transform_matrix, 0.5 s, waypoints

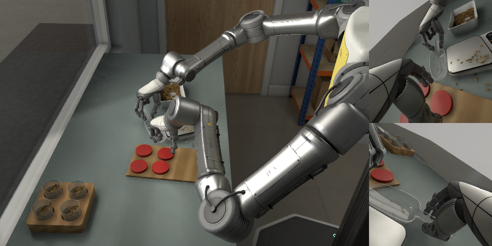R 754 -47 33, 0 20 -98, 72 68 14, 15, tips 16 35 134, 27 66 135, 6 66 135, -11 47 60. L 607 112 61, 0 0 -100, -91 42 0, 69, tips 12 -9 134, 26 -94 135, 7 -94 135, -11 -43 71. Base. Camera 210 951 863, 29 -74 -61, -93 -36 0
right matrix: -0.695 0.719 0.001 0.754 0.705 0.682 0.196 -0.047 0.140 0.137 -0.981 0.033; gripper: 0.015; thumb: 0.016 0.035 0.134; index: 0.027 0.066 0.135; middle: 0.006 0.066 0.135; ring: -0.011 0.047 0.060
left matrix: -0.416 -0.909 -0.004 0.607 -0.909 0.416 -0.001 0.112 0.003 0.003 -1.000 0.061; gripper: 0.069; thumb: 0.012 -0.009 0.134; index: 0.026 -0.094 0.135; middle: 0.007 -0.094 0.135; ring: -0.011 -0.043 0.071
base: 0.000 0.000 0.000

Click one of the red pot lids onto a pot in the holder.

right matrix: -0.696 0.718 0.001 0.754 0.704 0.683 0.195 -0.047 0.139 0.137 -0.981 0.033; gripper: 0.000; thumb: 0.009 0.057 0.126; index: 0.024 0.054 0.130; middle: 0.007 0.058 0.131; ring: -0.011 0.046 0.061
left matrix: -0.416 -0.909 -0.004 0.607 -0.909 0.416 -0.001 0.113 0.003 0.003 -1.000 0.053; index: 0.025 -0.094 0.135
